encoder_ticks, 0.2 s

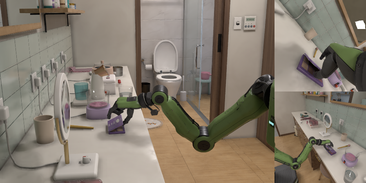R joints 38 18 106 -78 -5, 667 -313 44, 44 -35 -83, 88 1 47, 33, tips 15 12 125, 15 78 125, 6 44 74, -10 40 66. Torso joints 463. Camera 675 952 482, -8 -97 -24, -100 8 -2
2486,2253,3248,1158,1993,33,15,12,125,15,78,125,6,44,74,-10,40,66,463

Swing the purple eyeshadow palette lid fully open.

2454,2263,3272,1221,2030,28,15,16,125,15,75,125,6,43,75,-10,40,67,463
